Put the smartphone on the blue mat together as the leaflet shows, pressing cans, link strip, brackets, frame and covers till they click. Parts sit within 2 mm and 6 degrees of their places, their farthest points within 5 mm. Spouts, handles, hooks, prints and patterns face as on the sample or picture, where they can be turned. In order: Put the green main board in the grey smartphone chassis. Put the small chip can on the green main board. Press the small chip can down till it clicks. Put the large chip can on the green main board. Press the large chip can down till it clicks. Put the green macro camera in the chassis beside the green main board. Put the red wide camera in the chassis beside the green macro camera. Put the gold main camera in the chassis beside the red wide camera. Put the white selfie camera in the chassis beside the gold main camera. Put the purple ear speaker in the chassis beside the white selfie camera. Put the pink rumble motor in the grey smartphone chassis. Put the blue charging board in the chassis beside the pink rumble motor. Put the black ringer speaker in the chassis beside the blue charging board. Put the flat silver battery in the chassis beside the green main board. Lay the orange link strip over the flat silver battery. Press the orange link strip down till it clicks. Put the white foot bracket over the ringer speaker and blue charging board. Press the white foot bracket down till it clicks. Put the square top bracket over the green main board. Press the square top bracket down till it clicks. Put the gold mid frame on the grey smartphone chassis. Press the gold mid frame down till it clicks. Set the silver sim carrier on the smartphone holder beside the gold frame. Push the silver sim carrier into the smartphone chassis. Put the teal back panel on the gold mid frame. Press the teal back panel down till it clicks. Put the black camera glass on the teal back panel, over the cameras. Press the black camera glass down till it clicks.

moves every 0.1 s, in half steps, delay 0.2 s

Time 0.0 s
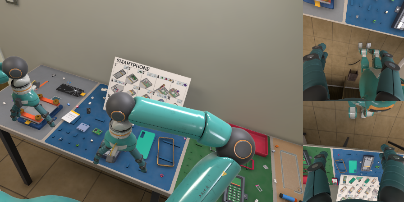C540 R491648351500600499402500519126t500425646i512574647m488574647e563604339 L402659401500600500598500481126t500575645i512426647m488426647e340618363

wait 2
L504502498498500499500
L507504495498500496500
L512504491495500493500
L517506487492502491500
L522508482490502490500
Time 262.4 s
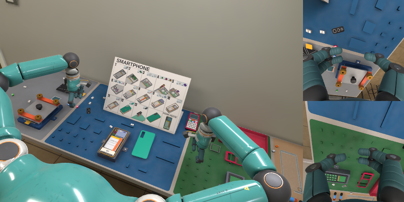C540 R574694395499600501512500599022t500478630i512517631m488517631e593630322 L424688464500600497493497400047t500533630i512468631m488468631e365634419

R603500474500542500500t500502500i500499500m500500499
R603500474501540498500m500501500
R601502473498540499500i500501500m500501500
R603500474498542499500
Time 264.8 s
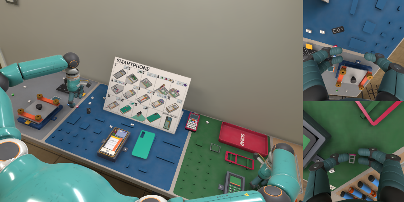C540 R638718377500600500587500550018t500482629i512517630m488517630e595639320 L424688464500600497493497400047t500533630i512468631m488468631e365634419

hold
Rm500499501
R500506500
Rt500503501i500496501m500496501
R499504502t500504500
R499502502i500495500m500495500
Rt500504500i500495500m500495500
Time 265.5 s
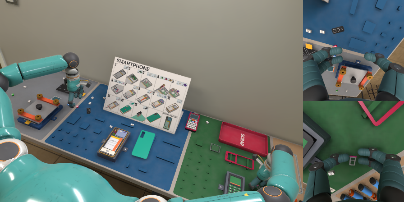C540 R638718377500600500587500550016t500483629i512516631m488516630e595639320 L424688464500600497493497400047t500533630i512468631m488468631e365634419

Ri500495500m500495500
Rt500498500i500495500m500501500
Ri500495500
Ri500495500
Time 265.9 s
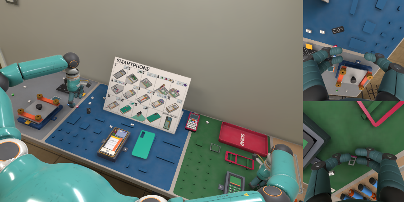C540 R638718378500600500587500550009t500486630i512510631m488513631e595639320 L424688464500600497493497400047t500533630i512468631m488468631e365634419

Rt500502500i500500499m500498500
Rt500504499i500499499m500497499
hold
Rt500503499m500497499
R500500500t500503499m500496499
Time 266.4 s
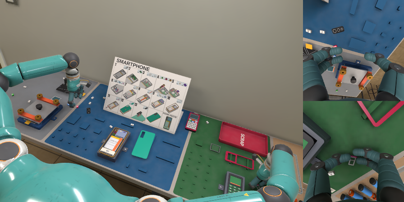C540 R638718378500600500587500550007t500486629i512506630m488513630e595639320 L424688464500600497493497400047t500533630i512468631m488468631e365634419

R500498500
R500494500
R500488500
R500482500
R500480500
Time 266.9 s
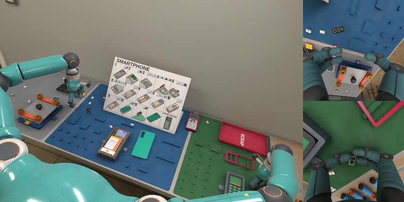C540 R638716378500600500587500550006t500487629i512506630m488514631e595639320 L424688464500600497493497400047t500533630i512468631m488468631e365634419

R502482501
R502490501
hold
hold
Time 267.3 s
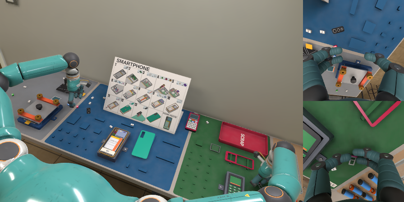C540 R638713378500600500587500550006t500487629i512506630m488514631e595638319 L424688464500600497493497400047t500533630i512468631m488468631e365634419

R501484498
R498464499
R493436500
R481418501500496500500
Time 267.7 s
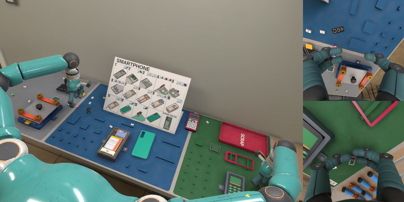C540 R638709378500600500587500550006t500487629i512506630m488514631e595637319 L424688464500600497493497400047t500533630i512468631m488468631e365634419

R452430503498480499500
R423454506498464499500
R404478510500456500500
R399494511499456502500
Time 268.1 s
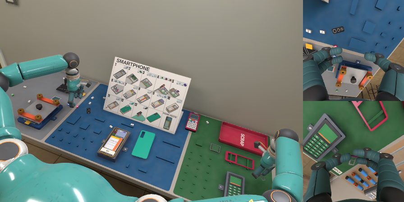C540 R628695378500600500579500562006t500487629i512506630m488514631e594632312 L424688464500600497493497400047t500533630i512468631m488468631e366634419

R397500510499456502500
R397500510499456502500
R397500510501456503500t500503499i500499500m500495498e498492496
R397500510501456503500e497488505
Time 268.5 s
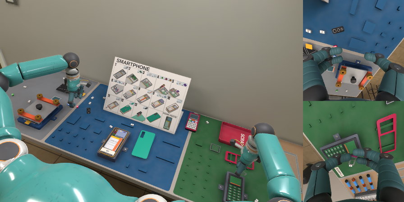C540 R606694381500600499554500584006t500487629i512506630m488514631e594631308 L424688464500600497493497400047t500533630i512468631m488468631e366634419

R396500512499456502500
R397502510499456502500
R398502508499456502500
R397500510499456502500
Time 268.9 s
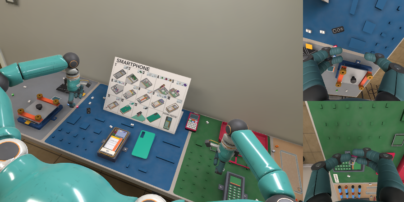C540 R580694383499600499518501598006t500487630i512505630m488513631e593629310 L424689464500600497493497400047t500533630i512468631m488468631e366634419

R397500510501456503500
R397500510501458503500
R397500510499458502500e491486555
R397500510499456502500
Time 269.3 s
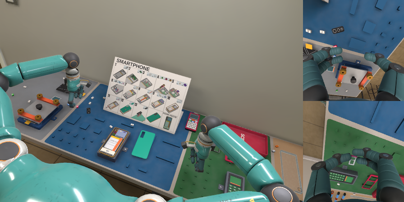C540 R560694385499600499489501599006t500487630i512505630m488513631e593629319 L424688464500600497493497400047t500533630i512468631m488468631e366634419

R397500510500456500500
R397502510499458502500
R397502510501456503500
R397500510501456503500
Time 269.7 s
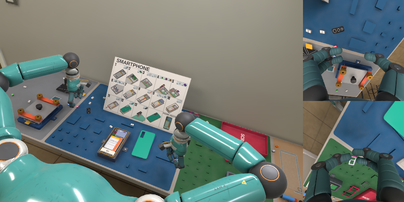C540 R537695387499600498457501590006t500487630i512505630m488513631e589626335 L424688464500600497493497400047t500533630i512468631m488468631e366634419

R397500510499456502500e455488587
R397500510499458502500
R397500510502458501500
R397500510501456503500
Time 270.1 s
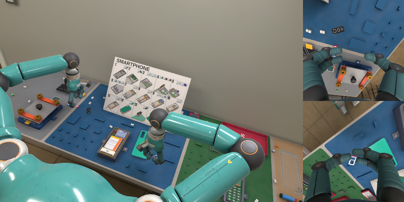C540 R514694390499600497429501571006t500487630i512505630m488513631e579624355 L424688464500600497493497400047t500533630i512468631m488468631e366634419

R397500510499456502500
R397500510499458502500e419498573
R397500510501456503500e418496563
R398502508501456503500
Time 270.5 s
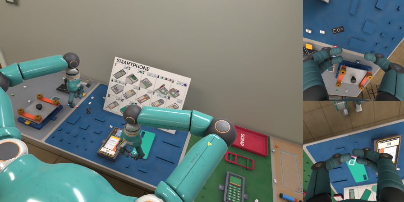C540 R492695392499600496410501544006t500487630i512505630m488513631e562625372 L424688464500600497493497400047t500533630i512468631m488468631e366634419

R400506509502454501500
R404516510502454501500
R427544507499470502500m500494497
R454570504499486502500e455536527
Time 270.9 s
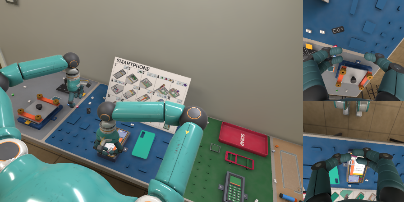C540 R467697394500600497400500507006t500487630i512505630m488513631e542627384 L424688464500600497493497400047t500533630i512468631m488468631e366634419

R479564504e478532515
R495544501502498501500
R500522500
hold
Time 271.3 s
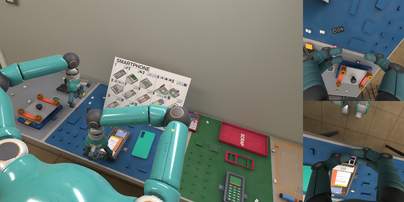C540 R463709395500600496400500503006t500486630i512505630m488513631e535634388 L424689464500600497493497400047t500533630i512468631m488468631e366634419

hold
R501500503501502498500
R499502506
R499504506501502498500
R500504504
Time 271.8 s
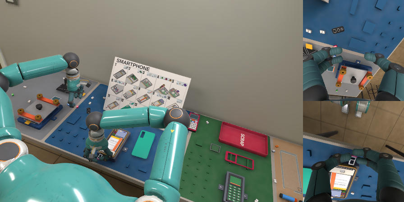C540 R463710395500600497400500503006t500486630i512505630m488513631e535634388 L424688464500600497493497400047t500533630i512468631m488468631e365634419

R501502503
R501502503
R502502504
R502500504
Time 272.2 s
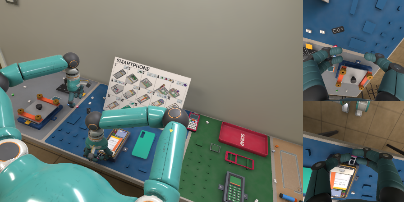C540 R463711396501600497400501504006t500486630i512505630m488513631e534635389 L424688464500600497493497400047t500533630i512468631m488468631e365634419

R501500505
R501500505
R501500503
hold
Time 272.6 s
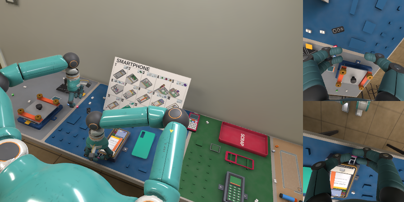C540 R463711397501600497400501504006t500486630i512505630m488513631e535635389 L424688464500600497493497400047t500533630i512468631m488468631e365634419

hold
R499500502503500499500
hold
R501500503
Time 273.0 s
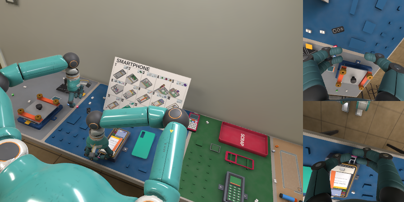C540 R463711397501600498400501504006t500486630i512505630m488513631e534635389 L424688464500600497493497400047t500533630i512468631m488468631e365634419

R502500504
R503500506
R505500507
R503500506t500504498m500496499
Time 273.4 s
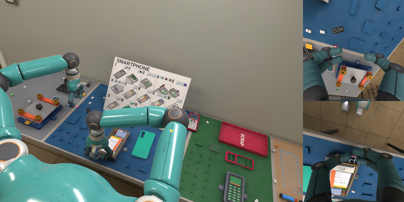C540 R464711398501600498400501504004t500487629i512505630m488511630e535635388 L424688464500600497493497400047t500533630i512468631m488468631e365634419

Ri500499500m500499500
Rt500502499m500499500
Rt500502499i500498499m500499500
hold
